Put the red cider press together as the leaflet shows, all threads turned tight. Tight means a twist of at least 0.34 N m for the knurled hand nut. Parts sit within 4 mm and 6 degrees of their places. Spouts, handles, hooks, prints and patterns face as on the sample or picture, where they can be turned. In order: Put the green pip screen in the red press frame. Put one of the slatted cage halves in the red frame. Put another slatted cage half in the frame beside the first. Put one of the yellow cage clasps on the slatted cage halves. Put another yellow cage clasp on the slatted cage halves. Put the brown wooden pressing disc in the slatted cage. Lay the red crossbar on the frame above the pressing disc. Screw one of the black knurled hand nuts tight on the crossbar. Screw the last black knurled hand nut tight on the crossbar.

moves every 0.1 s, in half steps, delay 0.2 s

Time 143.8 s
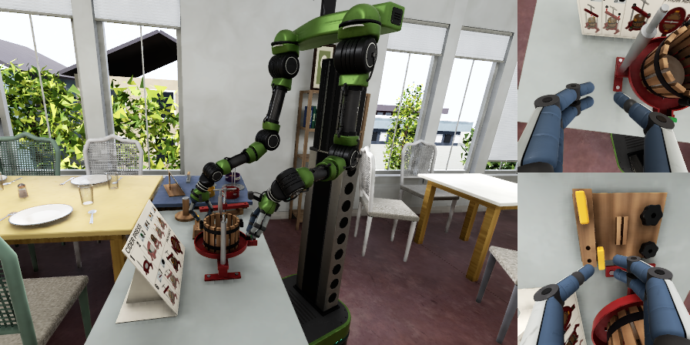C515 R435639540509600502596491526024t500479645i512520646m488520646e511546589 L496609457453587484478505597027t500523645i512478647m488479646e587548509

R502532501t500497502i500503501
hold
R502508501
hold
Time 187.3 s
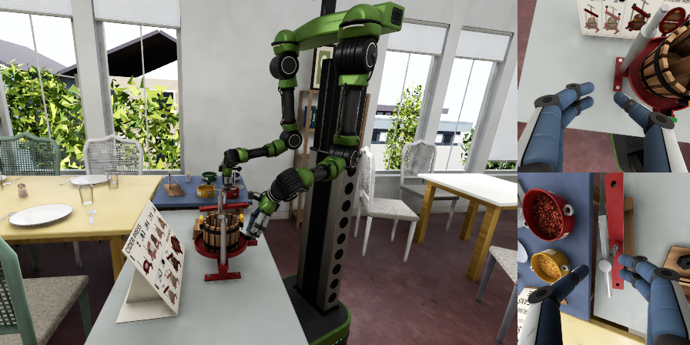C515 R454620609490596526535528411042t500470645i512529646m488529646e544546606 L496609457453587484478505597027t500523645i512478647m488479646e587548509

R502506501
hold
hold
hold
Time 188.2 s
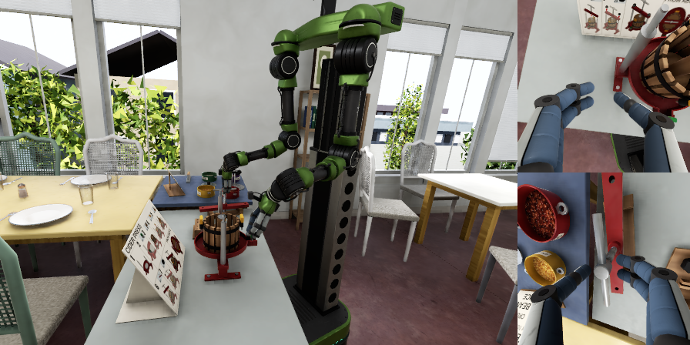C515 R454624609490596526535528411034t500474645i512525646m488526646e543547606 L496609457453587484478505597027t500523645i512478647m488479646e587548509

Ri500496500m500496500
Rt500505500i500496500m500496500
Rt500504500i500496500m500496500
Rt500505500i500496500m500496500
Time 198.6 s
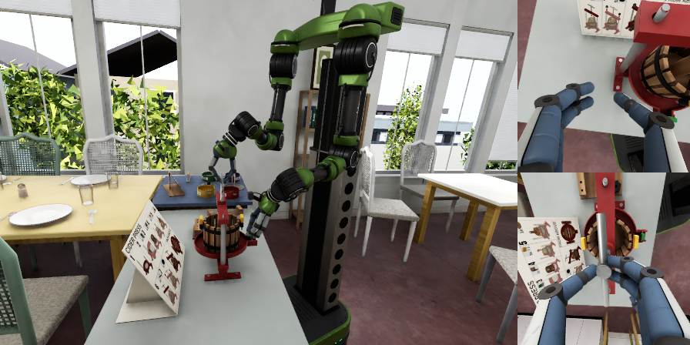C515 R465573496491600500597509523010t500484644i512512646m488511646e518544576 L496609457453587484478505597027t500523645i512478647m488479646e587548509

Rt500497500i500504500m500504500
Rt500492500i500511500m500512500
R500500503t500481500i500519500m500520500
Rt500484501m500517500
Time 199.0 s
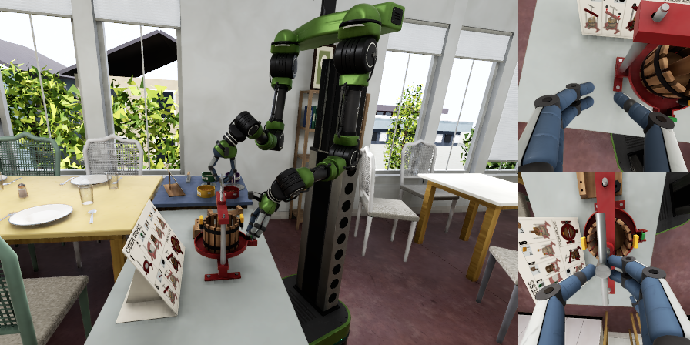C515 R465573496491600500597509523017t500481644i512515647m488514646e518544576 L496609457453587484478505597027t500523645i512478647m488479646e587548509

Rt500491501i500511500
hold
Rt500501500i500501500
hold
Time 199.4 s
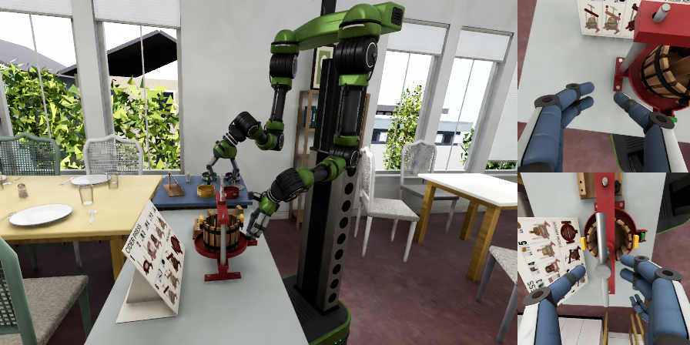C515 R465573496491600500597509523051t500464645i512533647m488532646e518544576 L496609457453587484478505597027t500523645i512478647m488479646e587548509

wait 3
R502496501
R502486501
R502470501
R502456507499502502500
R502444514496510502500
R501450531488524506500
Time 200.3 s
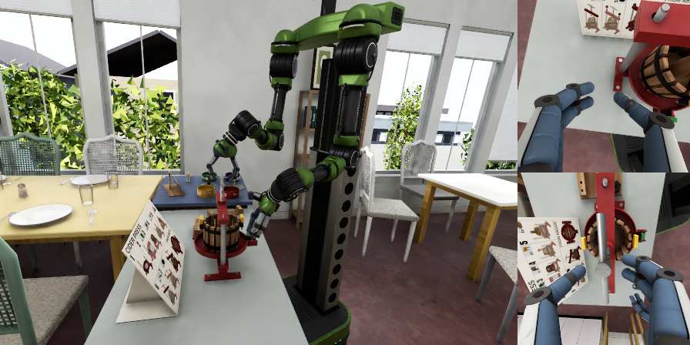C515 R465572496491600500597509523051t500465645i512533647m488533646e517544576 L496609457453587484478505597027t500523645i512478647m488479646e587548509

R502470552478546508500
R504498574469564511500
R505518588461578511500
R507532592457586507500
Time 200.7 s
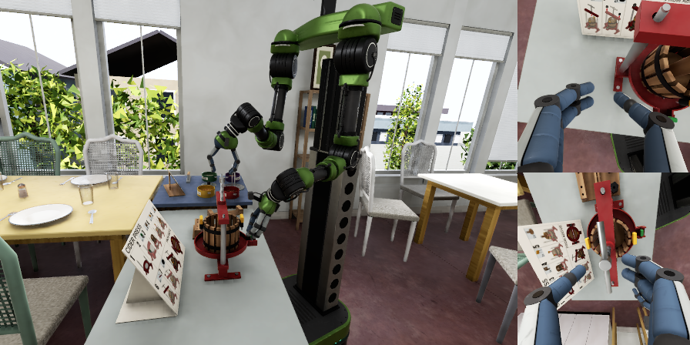C515 R465565499488599496599512512051t500465645i512533647m488533646e518545577 L496609457453587485478505597027t500523645i512478647m488479646e587548509

R509542593455590503500
R508548590454592497500
R508552585455592493500
R506554578456592488500
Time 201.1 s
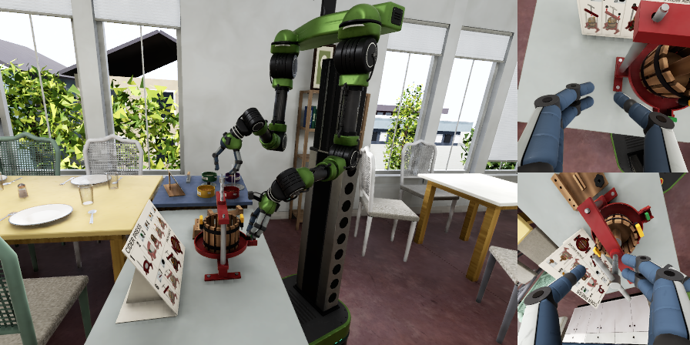C515 R466568512480596481593513465051t500465645i512533647m488533646e524548592 L496609457453587484478505597027t500523645i512478647m488479646e587548509

R504556574455592486500
R502556570455592483500
R497556569458592480500
R494556566457592477500
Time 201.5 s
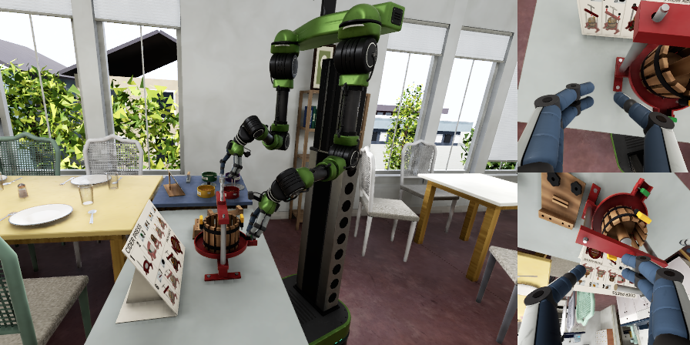C515 R466577525472591469564494423051t500465645i512533647m488533646e529548604 L496609457453587484478505597027t500523645i512478647m488479646e587548509

R490556565460590474500
R489556563459590471500
R488554561462590468500
R490556555463590466500
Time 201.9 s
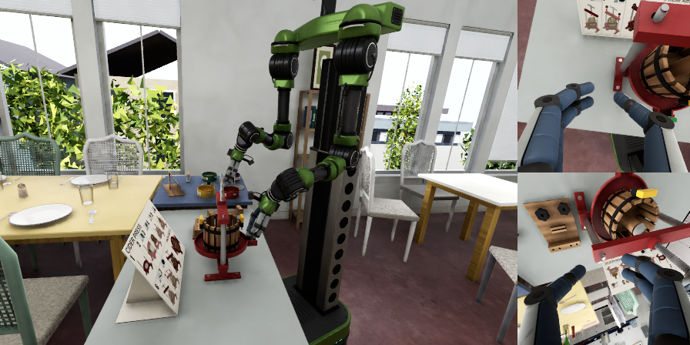C515 R465587536465586463511465407051t500465645i512533647m488533646e535547611 L496609457453587484478505597027t500523645i512478647m488479646e587548509

R494558551467590464500
R497564543468590463500
R497568536469590461500
R499572527472590458500
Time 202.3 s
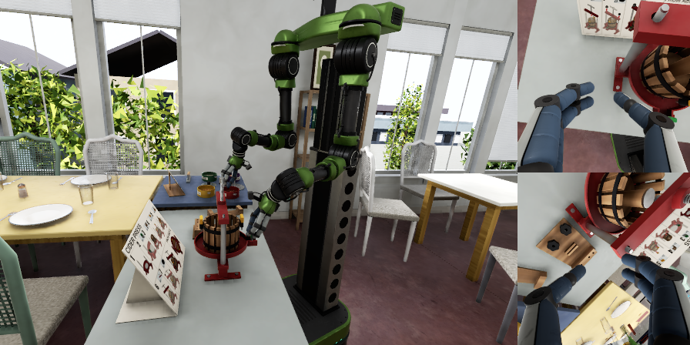C515 R463595544463586463466451420051t500465645i512533647m488533646e538547611 L496609457453587484478505597027t500523645i512478647m488479646e587548509

R497576520475590458500
R498578516476590456500
R497582513478590457500
R499582514479590456500
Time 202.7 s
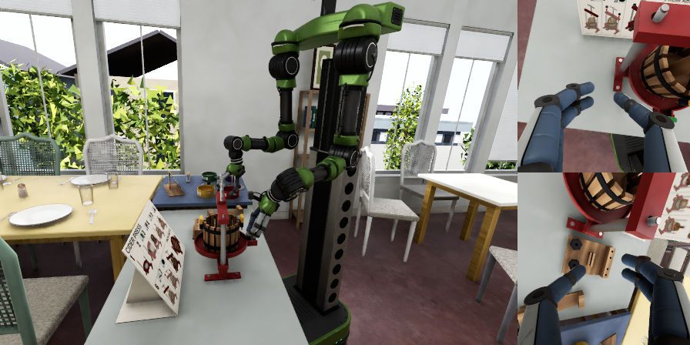C515 R463607549466588467423454456051t500465645i512533647m488533646e539547609 L496609457453587484478505597027t500523645i512478647m488479646e587548509

R497582513482590455500
R500580510487590455500
R499580504494590455500
R502578494502592456500
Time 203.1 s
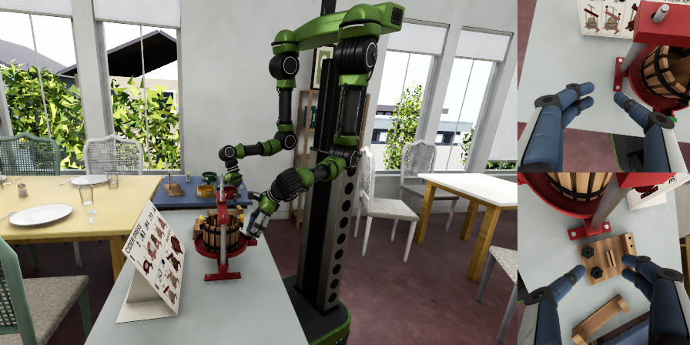C515 R462620551473592472404473505051t500465645i512533647m488533646e536548605 L496609457453587484478505597027t500523645i512478647m488479646e587548509

R503576482510592457500
R506574472518588461500
R508572463524580466500
R509566466524564473500
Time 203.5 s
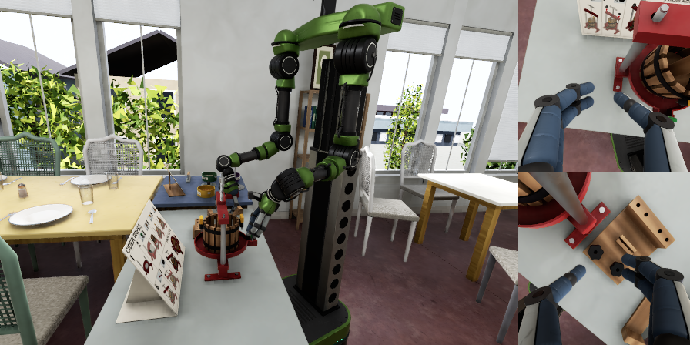C515 R462633550484597483415496552051t500465645i512533647m488533646e530548602 L496609457453587484478506597027t500523645i512478647m488479646e587548509

R508554473519544482500
R505538484512526491500
hold
R501508498
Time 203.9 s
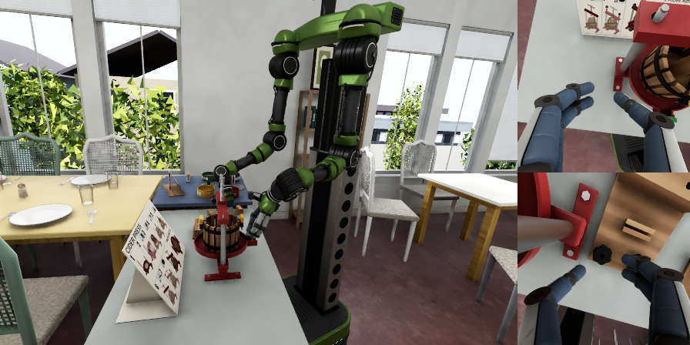C515 R463645545498600499440499580051t500465645i512533647m488533646e521548597 L496609457453587484478506597027t500523645i512478647m488479646e587548509

hold
hold
hold
R500512503
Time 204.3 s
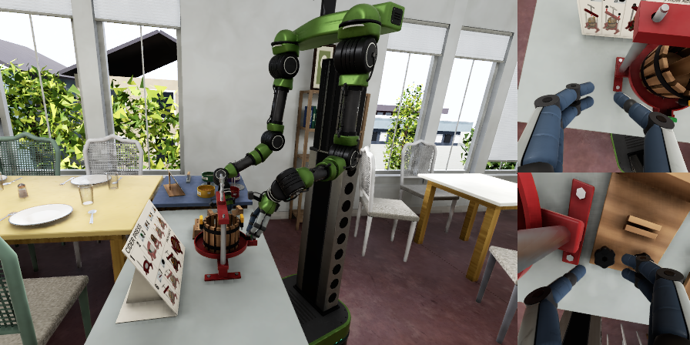C515 R464647544499600502445498583051t500465645i512533647m488533646e519548596 L496609457453587484478505597027t500523645i512478647m488479646e587548509

R499526504500502500500
R499540504
R499546504
R500542503
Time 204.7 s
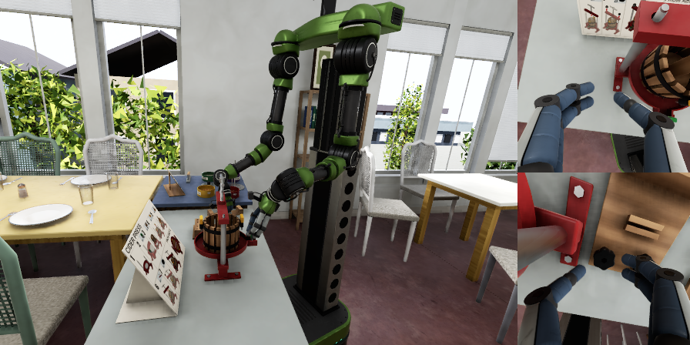C515 R464650545499600502445498584051t500465645i512533647m488533646e518547595 L496609457453587484478505597027t500523645i512478647m488479646e587548509

R500532503
R502518501
R502510501
hold
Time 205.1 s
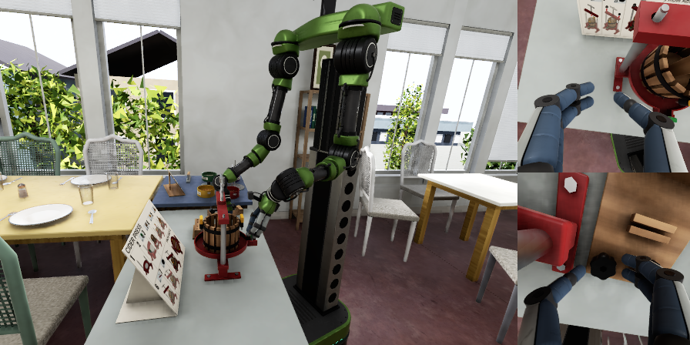C515 R463656545499600502446498584051t500465645i512533647m488533646e514547593 L496609457453587484478505597027t500523645i512478647m488479646e587548509

hold
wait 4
R500498500
hold
hold
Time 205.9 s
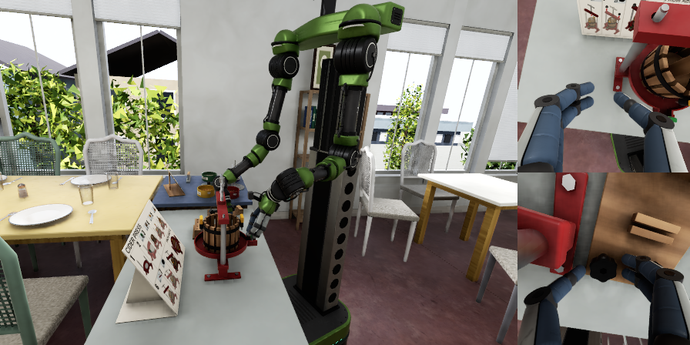C515 R463657545499600502446498584051t500465645i512533647m488533646e512547592 L496609457453587484478505597027t500523645i512478647m488479646e587548509

Rt500505500i500495500m500495500
hold
Rt500505500i500495500
Rt500505500i500495500m500495500
Rt500505500i500495500m500495500
Rt500505500i500495500m500495500
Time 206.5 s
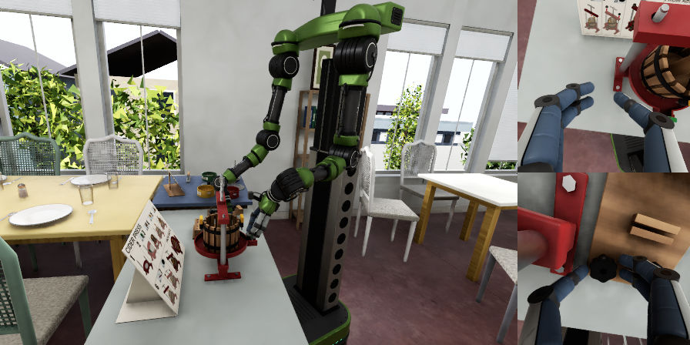C515 R463657545499600502445498584042t500470645i512529647m488529647e512547592 L496609457453587484478505597027t500523645i512478647m488479646e587548509

Rt500505500i500495500m500495500
Rt500499500i500499500m500495500
Rt500506498i500495498m500496499
Rt500519493i500485495m500487496
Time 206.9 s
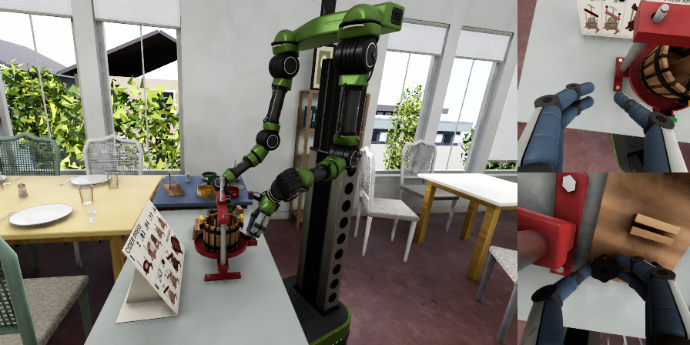C515 R463657545499600502446498584033t500474646i512525647m488524647e512547592 L496609457453587484478505597027t500523645i512478647m488479646e587548509

Rt500532485i500476491m500478491
Rt500534484i500474490m500475490
R500494500i500473489m500474489
R502484501t500531485
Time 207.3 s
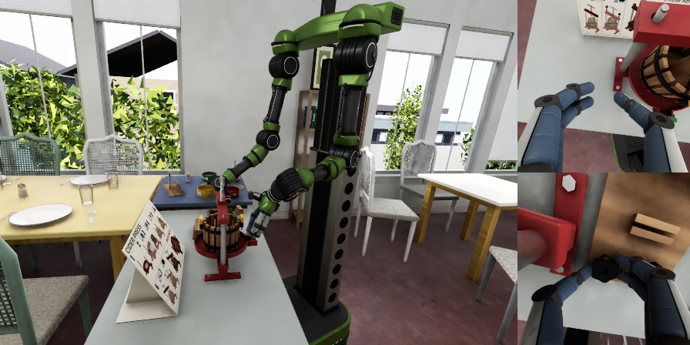C515 R463657545499600502446498584029t500477644i512524646m488523646e512547592 L496609457453587484478505597027t500523645i512478647m488479646e587548509

R502472501
R504462501
R502464501
hold
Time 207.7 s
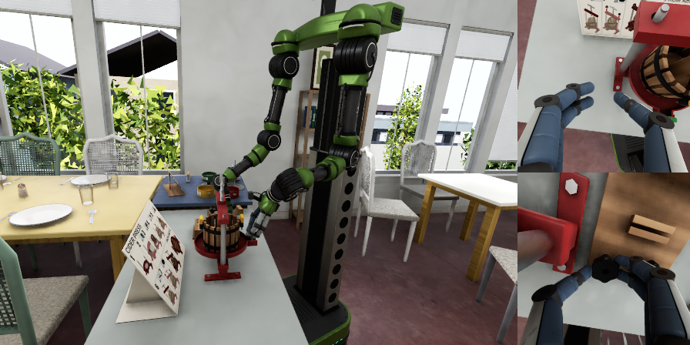C515 R463655545499600502446498584029t500477644i512524646m488523646e514547593 L496609457453587484478505597027t500523645i512478647m488479646e587548509

R502488501
hold
hold
hold
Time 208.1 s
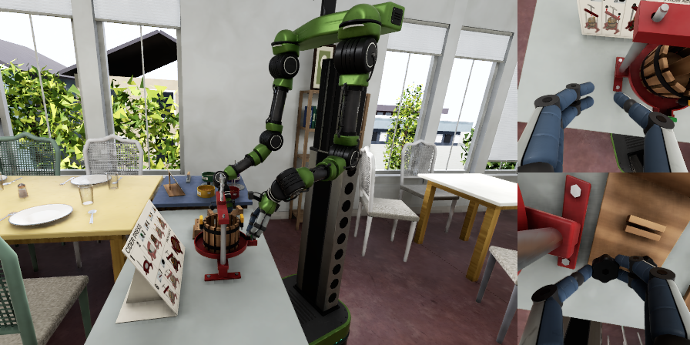C515 R463651545499600502445498584029t500477644i512524646m488523646e517547595 L496609457453587484478505597027t500523645i512478647m488479646e587548509

R501478506496498502500
R500456510491498505500
R499422514486496512500
R501396516483494515500
R503376512485492516500
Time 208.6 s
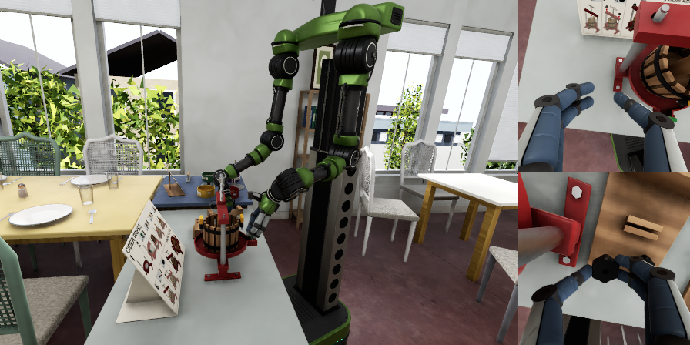C515 R463647546497600499445500583029t500477644i512524646m488523646e522548598 L496609457453587484478505597027t500523645i512478647m488479646e587548509

R505366506486492515500
R505362496491490511500t500530486m500473488
R506360489497490508500
R505362484502490504500
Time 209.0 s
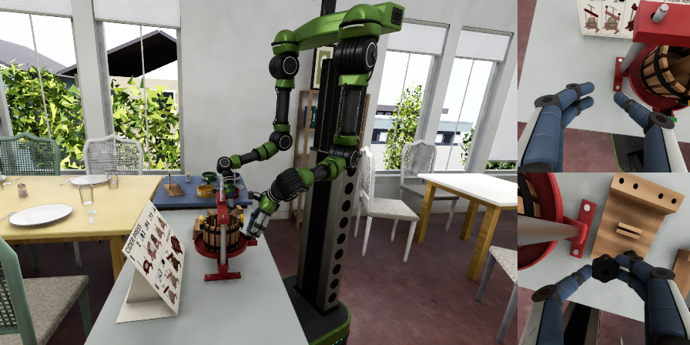C515 R463628547489599490442502581029t500477644i512524646m488523646e534548604 L496609457453587484478505597027t500523645i512478647m488479646e587548509

R506364479506490499500
R500368467509490495500
R492376451512490491500
R484398432514492488500
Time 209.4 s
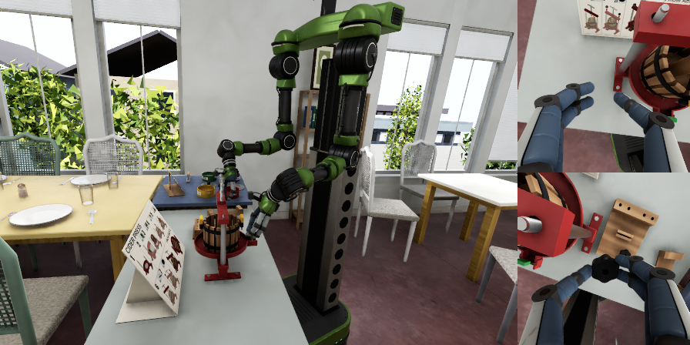C515 R464609545488599490438500578029t500477644i512524646m488523646e535548605 L496609457453587484478505597027t500523645i512478647m488479646e587548509

R475424418515492487500
R477458422515494487500
R482484435511496489500
R491504460
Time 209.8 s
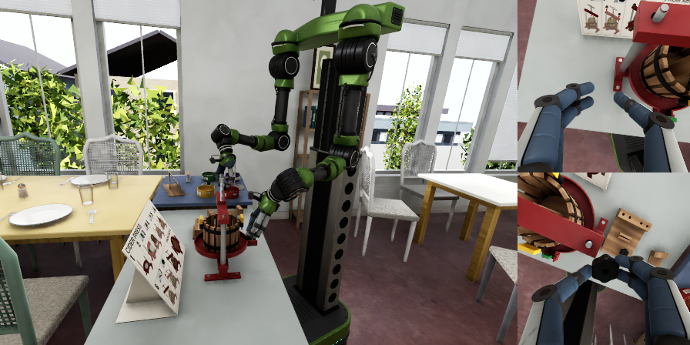C515 R462592536493600496434498575029t500477644i512524646m488523646e524548599 L496609457453587484478506597027t500523645i512478647m488479646e587548509

R496510479502498497500
R499510494
hold
R502502501
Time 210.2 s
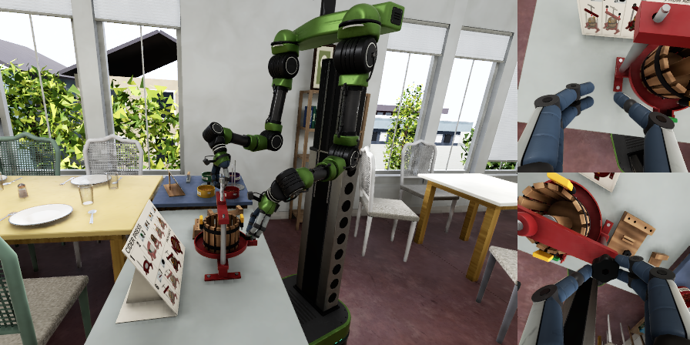C515 R459591527498600502432498574029t500477644i512524646m488523646e516547592 L496609457453587484478505597027t500523645i512478647m488479646e587548509

hold
hold
R502502504
R502506504
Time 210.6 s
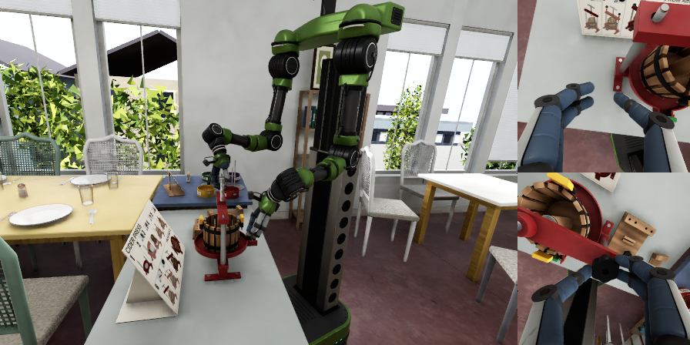C515 R459592527498600502432498573029t500477644i512524646m488523646e516547591 L496609457453587484478505597027t500523645i512478647m488479646e587548509

R501510506
R502510504
R500508503
R500504500
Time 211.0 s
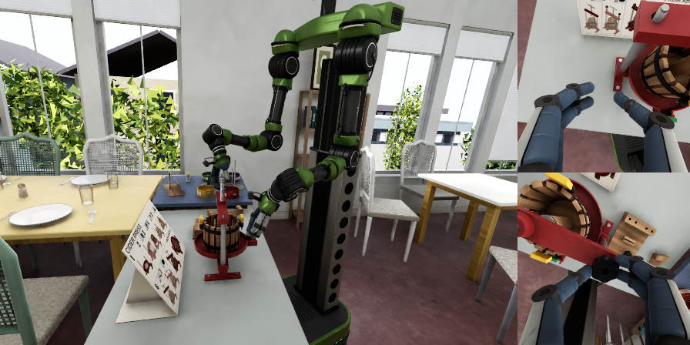C515 R459593527498600502432498573029t500477644i512524646m488523646e516547592 L496609457453587484478505597027t500523645i512478647m488479646e587548509

R501502498
hold
R504502501
R506502502
R505502504
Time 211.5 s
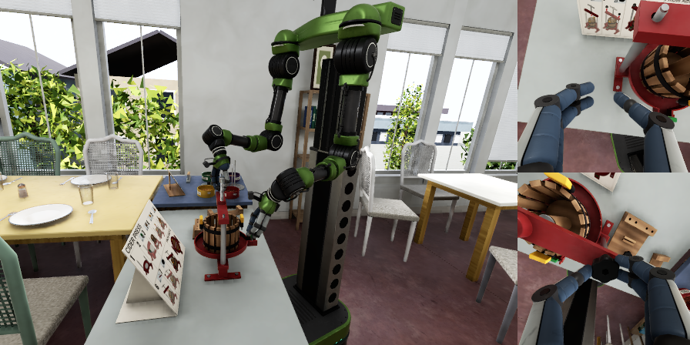C515 R459593527498600502432498573029t500477644i512524646m488523646e516547592 L496609457453587484478505597027t500523645i512478647m488479646e587548509

R502502504
R499502504
R498504503
R500508503
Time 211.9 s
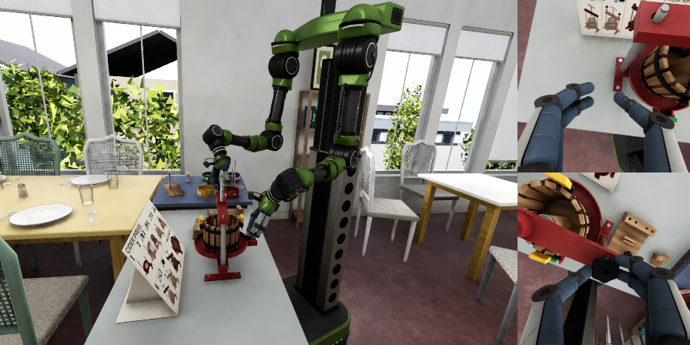C515 R459593527498600502432498573029t500477644i512524646m488523646e516547592 L496609457453587484478505597027t500523645i512478647m488479646e587548509

R502512501
R502514501500504500500
R502514501501510498500
R502514501501524498500
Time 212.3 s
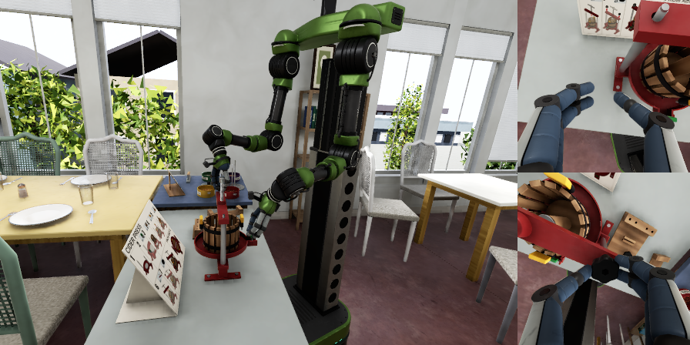C515 R459593527498600501432498573029t500477644i512523646m488523645e516547592 L496609457453587484478505597027t500523645i512478647m488479646e587548509

R502514501501542498500
R503512502500554500500
R502512504500562500500
R502512504500560500500
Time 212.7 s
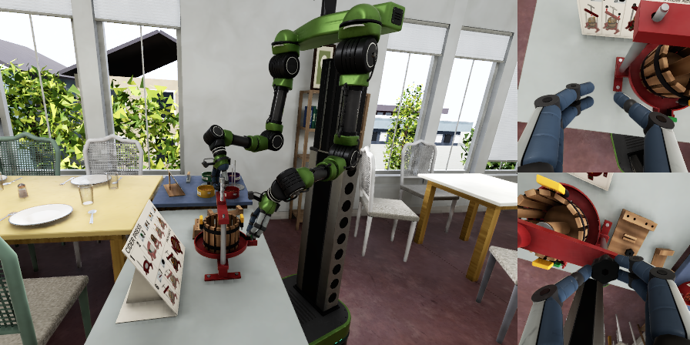C515 R459594527499600502443497582029t500477644i512523646m488523645e517547592 L496609457453587484478505597027t500523645i512478647m488479646e587548509

R502512504500556500500
R504508505500540500500
R505502504
hold
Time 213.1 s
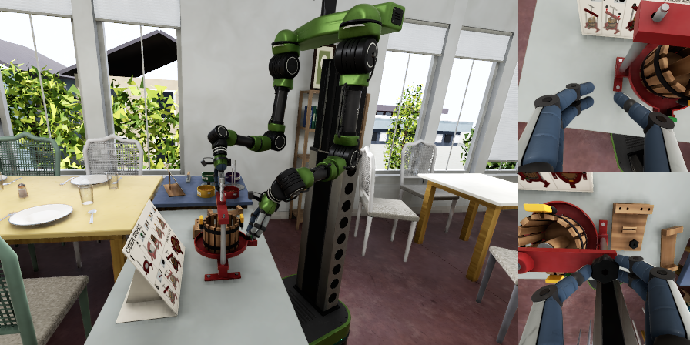C515 R459594527499600503474497596029t500477644i512523646m488523645e521548596 L496609457453587484478505597027t500523645i512478647m488479646e587548509

hold
Rt500530487
hold
hold
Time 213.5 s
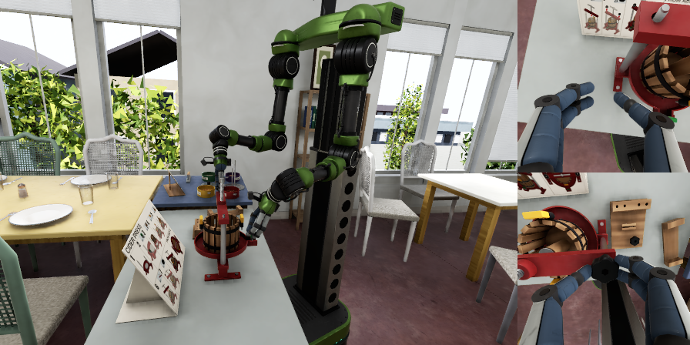C515 R459593527499600503478497597029t500477644i512523646m488523645e522548596 L496609457453587484478505597027t500523645i512478647m488479646e587548509

R503498502498498499500
R503494502498492499500
R503492502500476500500
R503492502500458500500
R502494501500444500500
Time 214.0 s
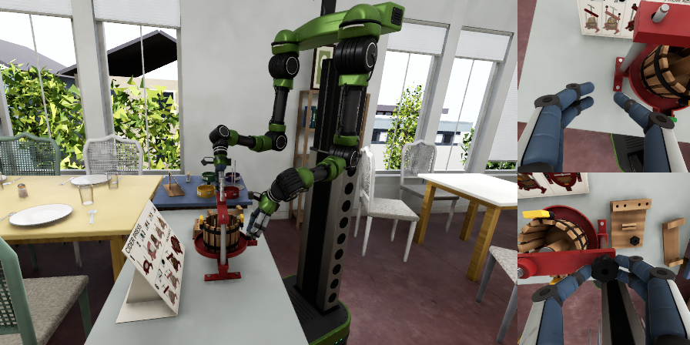C515 R459593527499600502477498597029t500477644i512523646m488522645e522548596 L496609457453587484478505597027t500523645i512478647m488479646e587548509

R502494501500436500500
R502494501500438500500
R503496502500446500500
R502496501500464500500
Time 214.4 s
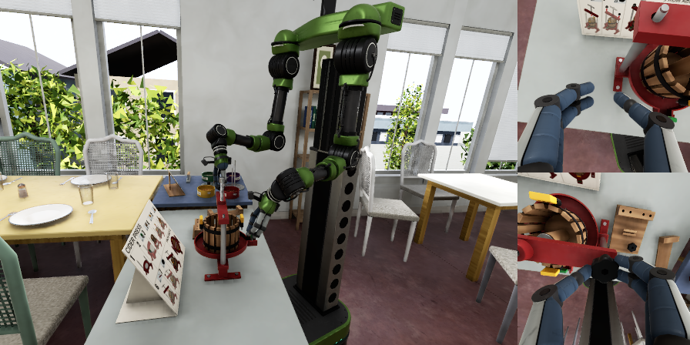C515 R459592527498600502452497588029t500477644i512523646m488522645e519548594 L496609457453587484478505597027t500523645i512478647m488479646e587548509

hold
hold
hold
hold
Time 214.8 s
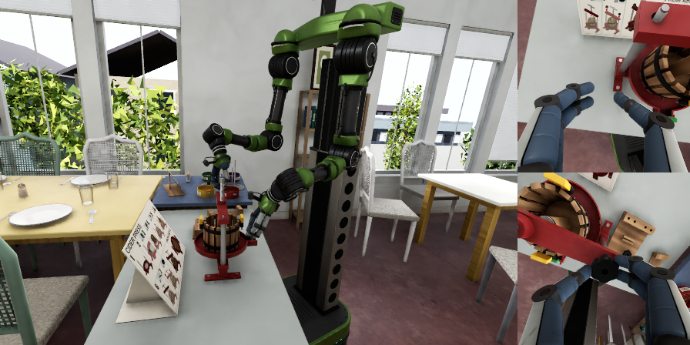C515 R459592527498600502433497574029t500477644i512523646m488522645e516547592 L496609457453587484478505597027t500523645i512478647m488479646e587548509

R503502502500500497500
R502506504
R502508504
R500508503
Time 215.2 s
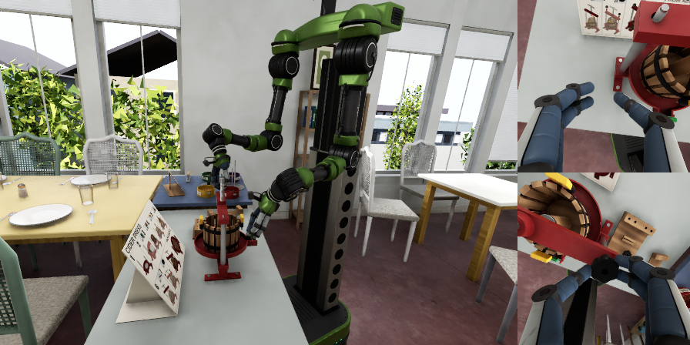C515 R459592527499600502432498573029t500477644i512523646m488522645e516547592 L496609457453587484478505597027t500523645i512478647m488479646e587548509

R503506500
R501504498
R504502498
R504502501
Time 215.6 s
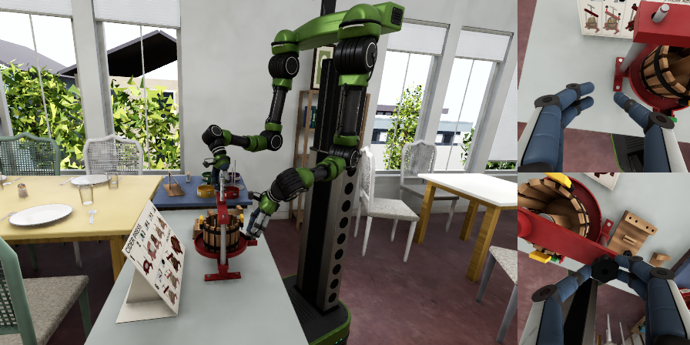C515 R459593528499600502432498573029t500477644i512523646m488522645e516547592 L496609457453587484478505597027t500523645i512478647m488479646e587548509

R505502504
R504502505
R501502506
R498500503
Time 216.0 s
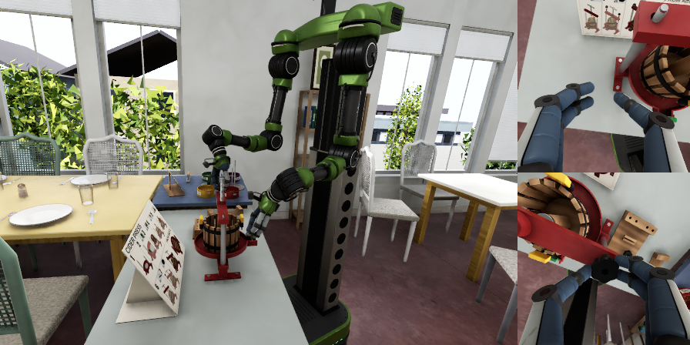C515 R459593528499600502432498573029t500477644i512523646m488522645e516547592 L496609457453587484478506597027t500523645i512478647m488479646e587548509

R497500500
R498500496
R501504498
R503508500
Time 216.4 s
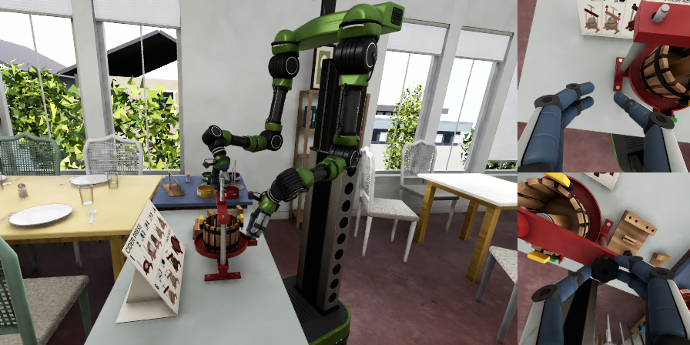C515 R459594528499600502432498573029t500477644i512523646m488522645e516547592 L496609457453587484478505597027t500523645i512478647m488479646e587548509

R502508501499504502500
R503508500499510502500
R502508501500530500500
R500506500500552500500
